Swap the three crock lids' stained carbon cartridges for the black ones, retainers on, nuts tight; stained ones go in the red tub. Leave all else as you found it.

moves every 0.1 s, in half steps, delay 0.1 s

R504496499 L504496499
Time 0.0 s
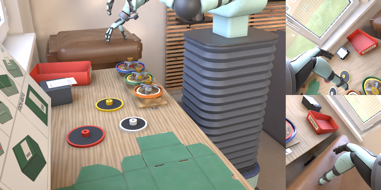C524 R461593646500600500406500465081t513490603i520589604m505590605e529526708 L477540550500600500594500535081t513510603i520411604m505411605e537529502

hold
Li501500500
Lm501500500
Li502500500m502500500
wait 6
Ri501500500
Rm501500500
Ri502500500m502500500
hold
hold
hold
hold
R502494499i500499500
R502482499t500506501i500491501m500494500
R502468499t500511501i500486501m500488500
R502456499t500511501i500486501m500488500
R504452499t500512500i500488500m500488500
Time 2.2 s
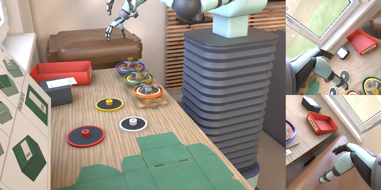C524 R460590646500600500406500465075t513495604i520581605m505584605e529523708 L477540550500600500594500535081t513510603i520411604m505411605e537529502

R504460499t500512500i500491500m500488500
R502472499t500510500i500496500m500490500
R502482499t500505500i500497500m500495500
Rt500501500i500499500m500499500
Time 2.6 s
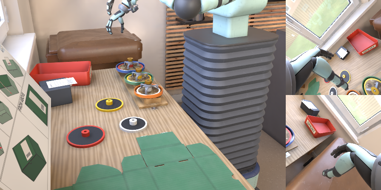C524 R461582646500600500406500465048t513509605i520568606m505570605e528517709 L477540550500600500594500535081t513510603i520411604m505411605e537529502

Rt500506499i500496499m500497499
Rt500501500i500499500m500499500
Rt500505500i500497500m500497500
Rt500499500i500501500m500500501
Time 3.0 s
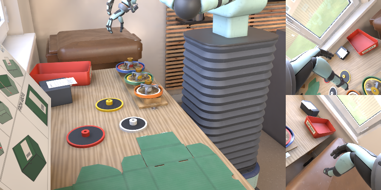C524 R460581646500600500406500465041t513513604i520566605m505566605e528516709 L477540550500600500594500535081t513510603i520411604m505411605e537529502

R503496497
R505494496m500501500
hold
hold
hold
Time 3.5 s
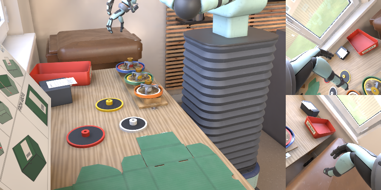C524 R461581646500600500406500465042t513512604i520567605m505567605e528516709 L477540550500600500594500535081t513510603i520411604m505411605e537529502

B507505498
B519513494
B531520489
B538525487
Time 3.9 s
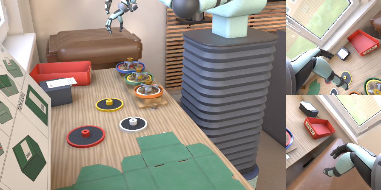C524 R459580644500600499406499467042t513512604i520567605m505567605e527516706 L474539548500600499594501533081t513510603i520411604m505411605e534529499

R492500490 B540527487
B535524488
B525516491
B511507496
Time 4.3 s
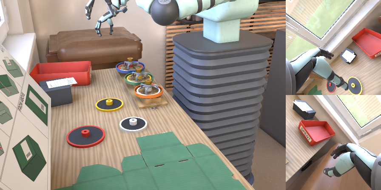C524 R447581630501600501405501470042t513512604i520567605m505567605e519516693 L457541533501600501595499530081t513510603i520411604m505411605e518529485

hold
hold
hold
hold
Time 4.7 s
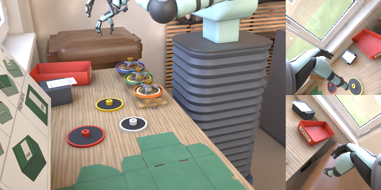C524 R449580633500600499404500471042t513512604i520567605m505567605e519515691 L459539535500600499596501529081t513510603i520411604m505411605e516529483

hold
hold
L504496500
hold
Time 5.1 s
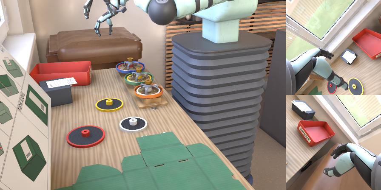C524 R447581631500600500404500470042t513512604i520567605m505567605e518516690 L457541533501600500596499530081t513510603i520411604m505411605e516529483

hold
hold
L502500495499502498500
L506508493496510495500
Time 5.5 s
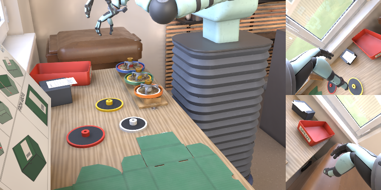C524 R448581632500600500404500471042t513512604i520567605m505567605e518516691 L458540534500600500596500529081t513510603i520411604m505411605e516529484

L513516495492520490500
L522524496487530483500e504500488
L530534493485540478500e506496481
L536540489483552472500e509500478
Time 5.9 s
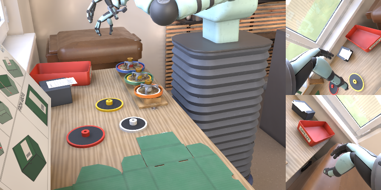C524 R447581631500600500404500471042t513512604i520567605m505567605e518516691 L461545533510599491599491511081t513510603i520411604m505411605e516530482

L541546485482562468500e512504476
L544550481485568465500e514504474
L550552479489576466500e515502471
L554552480493584464500e519504470
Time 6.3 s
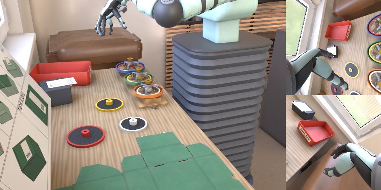C524 R447581631500600500404500471042t513512604i520567605m505567605e518516691 L471556529524592470588466466081t513510603i520411604m505411605e519530476

L557550476498586467500e520502469
L557548476505588468500e522502466
L557548476512588470500e522502468
L556544479518584474500e522502468
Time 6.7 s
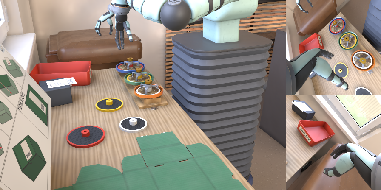C524 R447581631500600500404500470042t513512604i520567605m505567605e518516691 L482567524521587455546451426081t513510603i520411604m505411605e524531468

L553538482526580479500e523500470
L550536486532574482500e523500470
L547530489534566487500e523498475
L541526491536556493500e523500475
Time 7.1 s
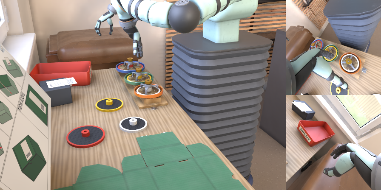C524 R447581631500600500404500471042t513512604i520567605m505567605e518516691 L494578521508593465478467408081t513510603i520411604m505411605e529531461

L536520493535548496500e519498478
L531516497532540499500e517500483
L525512499528532500500e516498486
L521508499524524502500e513498489
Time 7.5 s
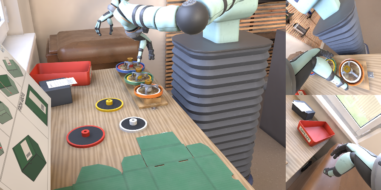C524 R447581631500600500404500471042t513512604i520567605m505567605e518516691 L500582521502599486449489415081t513510603i520411604m505411605e534531456

L515506499518516502500e510500492
L510502498511510500500e505500496
hold
hold
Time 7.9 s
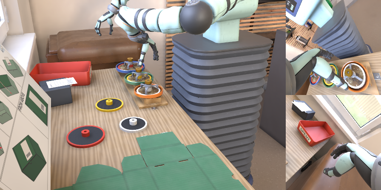C524 R447581631500600500404500471042t513512604i520567605m505567605e518516691 L503584521500600500438500422081t513510603i520411604m505411605e537531454

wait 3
L504496499
hold
L503496497
hold
hold
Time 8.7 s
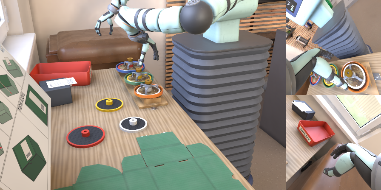C524 R447581631500600500404500471042t513512604i520567605m505567605e518516691 L503584521500600500438500422081t513510603i520411604m505411605e537530454

R511490489500502500500 L503514501501504502500t500497501i500507501m500504500
R522484479500506500500 L503532501501512502500t500491501i500512501m500509500
R535490463500512500500 L504544499500522500500t500489501i500514501m500512500
R549502450500518500500 L504548499500528500500t500488500i500512500m500512500
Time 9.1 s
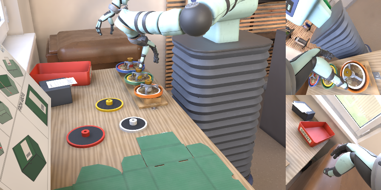C524 R449579629500600500404500473042t513512604i520567605m505567605e518516691 L503587521500600500434500425079t513508604i520418605m505414605e536533455

R561514439500522500500 L502540499501522502500t500489500i500511500m500512500
R566520431500522500500 L502526499501516502500t500488500i500504500m500511500
R569524427500520500500 L502510499500528500500t500494500i500504500m500505500
R568530430500520500500 L501502497498546501500t500495500m500504500
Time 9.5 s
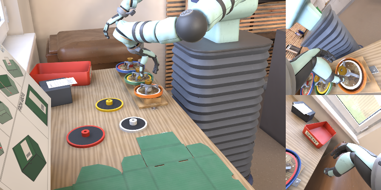C524 R462582616500600500401500488042t513512604i520567605m505567605e516528687 L504597521500600501422500437051t513493605i520431606m505429605e534538459

R564534436500520500500 L502498499499570503500m500501500
R559536440502520499500 L503496501501588502500t500491499i500505499m500505499
R549532450502520499500 L502496499500578500500t500499500i500501500m500501500
R539528462501520502500 L502496499498556501500t500491499i500505499m500506499
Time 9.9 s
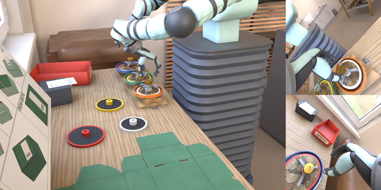C524 R474589603500600500400500501042t513512604i520567605m505567605e513550675 L503597521499600501403500474044t513489605i520433606m505432605e527536468

R525526476501514502500 L502496499498530501500t500503500i500498500m500499500
R515520488500506500500
R507508495
L502498499500500500500
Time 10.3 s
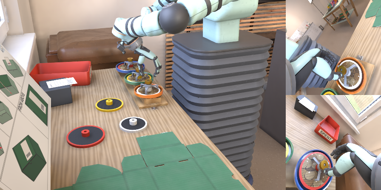C524 R481596596499600500401499514042t513512604i520567605m505567605e516561666 L503597521500600500401500510038t513485604i520435605m505435605e523534472

hold
hold
R503498501
R502500499 L503500501
R500506500 L501508502
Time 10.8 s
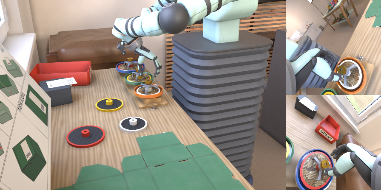C524 R481597596500600500401500514042t513512604i520567605m505567605e516562666 L503597521500600500401500510042t513488604i520433605m505434605e523534472

R498516501 L500516504
R498524501 L498522505
R497526499t500503500i500498500m500497500 L498526505t500497500i500502500m500502500
R500520500t500505500i500495500m500495500e496498500 L499520503t500495500i500505500m500504500
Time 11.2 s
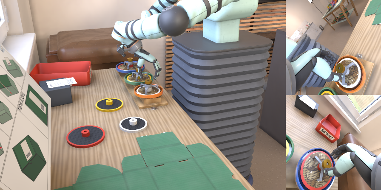C524 R481601596500600500401500514042t513512604i520567605m505567605e516561666 L503601522500600500401500510042t513488604i520433605m505433605e523537474

R502512499m500495500e494498500 L503512501t500495500
Rt500504500i500496500m500495500e497500499 L502506499t500496500i500504500m500504500
R502498499t500501500i500496500m500495500 Lt500496500i500504500m500504500
Rt500499500i500496500m500495500 L502496499i500504500m500504500
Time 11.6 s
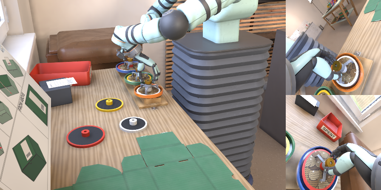C524 R480605596500600500401500514033t513516604i520562605m505562605e516561666 L502605522500600500401500510033t513483604i520438605m505437605e524540475

Ri500496500m500495500 Lt500497500i500499500m500504500
Ri500496500m500495500 Lt500497500m500504500
Ri500496500m500495500 Lt500496500m500504500
Ri500496500m500495500 Lm500499500
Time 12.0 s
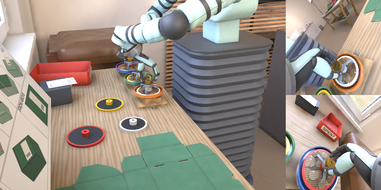C524 R480605596500600500401500514029t513515604i520557605m505556605e516561667 L502605522500600500401500510027t513480604i520438605m505442605e524540475

Ri500496500m500499500 Lt500496500
Ri500496500 L502498499500498500500t500494499i500503500m500504499
R504498500500490500500t500502500i501500500m500498499 L502498499500488500500t501487497i499507499m500509498
R504498500500476500500t501510499i499497499m500494498 L502498499500476500500t501490497m500508498
R504498500500458500500t501517497i499493498m500491497 L502498499500458500500t501489497
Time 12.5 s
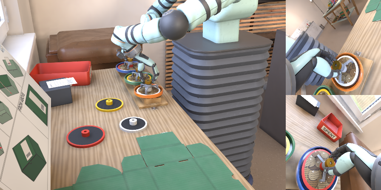C524 R480605596500600500401500511027t513515604i520554606m505554606e516560668 L502605522500600500400500506024t513477604i520438605m505442605e524540475

R502496499500440500500t501513498i499494498m500492497 L502498499500440500500t502488496i499506499m500507497
R502496499500422500500t500514497i499492498m500492497 L504498499501424502500t502486496i500508499m500508498
R504496499500408500500t499516496i499492497m499491496e470396541 L504498499501410502500t502484495m499509497
R504496499500404500500t499518495i498491497 L503496497502404499500t503482494i499509498
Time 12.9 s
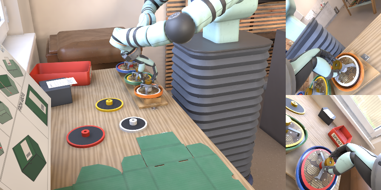C524 R480605596500600500406500467023t514518604i520554605m505552605e511546677 L502605522500600500407500463022t512476604i520440605m506444605e529542468

R503498501501402497500t499520494i498490496m499489495 L504496499502402499500t503479493i499509498m499508497
R504498500501402497500 L506498498500404500500t505480493
R504496500499408498500 L504498500503410501500t505479493i498511497m500506498
R501496504497432499500t499519495 L505498502503432501500t506480493
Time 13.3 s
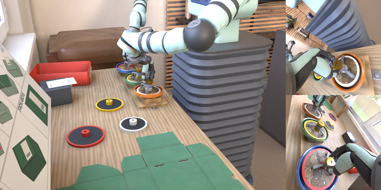C524 R481605595500600501453501412022t514519604i520554605m504552605e503525679 L502604522500600499457499410017t510475604i521441605m504448604e542544456

R499496503498460501500 L507498502502458499500
R501496502500470500500e453446454 L505498502500470500500
R503496501501470497500e449442444 L503498503500472500500
R499496503502472499500 L505500502500472500500t507480493m500503499
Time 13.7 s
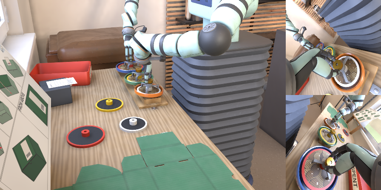C524 R481605595500600499491499400022t514519604i520554605m504552605e493512672 L502604522500600500495500400016t510474604i520441605m504450603e551545451

R499496503501472502500 L506500504500472500500
R501498504503464501500t498519495 L504498505500466500500
R501498504502438499500 L505500507500440500500e540518492
R501498502499414498500 L505500507500414500500e557536498
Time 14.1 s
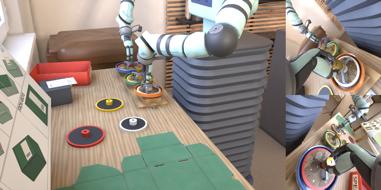C524 R481605595499600500510500401022t514519604i520554605m504552605e491511669 L502604521500600500515500401016t510474604i520441605m504450603e555546449

R501498502499404498500 L505500507500404500500t509480493m501501500e562556513
R501498502500400500500t497518495 L503500509500402500500e561574533
R499498503500400500500 L502500510501402502500e556586554
R500498504502400499500 L502500510501402502500t506481493i499509498m500505498e549592575
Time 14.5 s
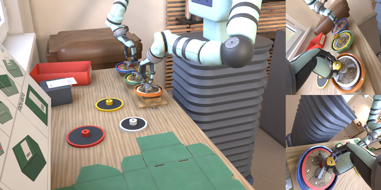C524 R481605595500600500568500427022t514519604i520555605m504552605e486518662 L502604521501600500571499430016t509474604i520442605m505450603e568556451

R500496504502402499500 L502500512501402502500
R497498503500402500500 L502500510500400500500
R496498501500400500500 L500500511500400500500
R498498501503404501500e478498436 L500500511498406501500t510481494i499509498m500506498
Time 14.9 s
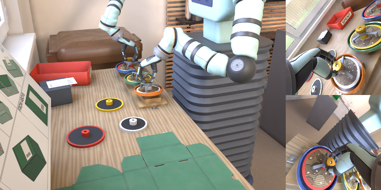C524 R481605596500600499600500502022t513519604i520554605m504553605e480521648 L502604521500600501600500507012t505472603i520444605m505451603e577576471

R498498501503422501500 L502500510498424501500
R497498499501444502500t498513497i499492498m500492497 L499500509498444501500t510487496i499507498
R497498499501468502500t500504499i500498499m500497499 L498498507497468499500t506500501i500499500m500498501e499506554
Rt501499500i500501500m500500499 L500500506497488499500t506514504i500491501m500489502
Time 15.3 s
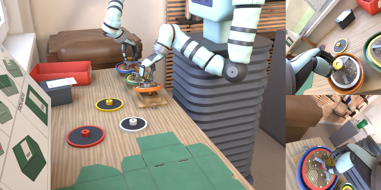C524 R481604596500600500582500557022t512519604i520554605m504553605e476521638 L502604522499600501579500561000t507462600i519450604m505453603e581586499

R499498498500502500500t501498500i500501500m500501500 L500500504500502500500t506523505i501487502m500483503
R499498498500512500500t500498500i500502500m500501500 L500500504500514500500t507525504i501489501m500482502
R500498500500530500500t500497500i500502500m500501500 L500500504498532501500t508521502m500484502
R500496500501550502500t500494500i499506500m500507499 L503496501500550500500t504511500i500497500m500495500
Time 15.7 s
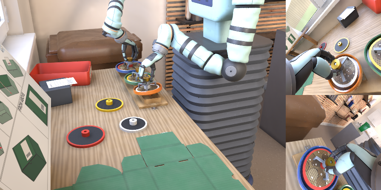C524 R481604596500600500582500558027t513517604i521557605m504556606e477521638 L502604522500600501579500561029t511480604i520438605m505439605e581586499

R502496499501572502500t500497500i499507500m501509499 L502496499500572500500t500502500i500499500m500501500e482462377
R504498499500588500500m501508499 L502498499500590500500t498497500
R501498497500594500500t500501500i500502500m501504500 L504498499500596500500t498496500m500502500
R502496499500596500500m501500500e526492563 L504496499502598499500
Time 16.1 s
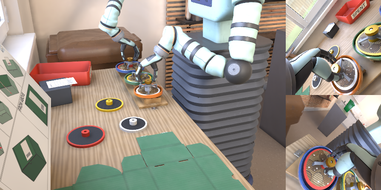C524 R481605596500600500600500509038t513514604i520564605m505565605e479521647 L502605522500600500599500513040t514489604i520436605m505435605e577578474

R503496501498598501500 L504496499502598499500
R503498503498598501500m500498500 L502496499500598500500t500499500
R503498503500596500500m500499500e535486560 L502496499500596500500
R503498501497596499500 L502496499502596499500
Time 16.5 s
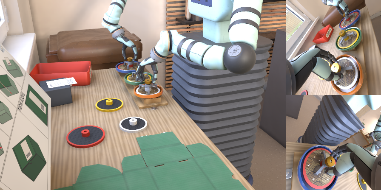C524 R480604596499600501579501439037t513514604i520564605m505565605e486519661 L502605522499600499582500442038t513486604i520436605m505436605e568558452

R502498499498596501500e525472540 L499496498502596499500e431434485
R503498501500590500500 L497494499502590499500
R504496499498566501500 L500494500502568499500
R503496497498542501500 L501496502502544499500
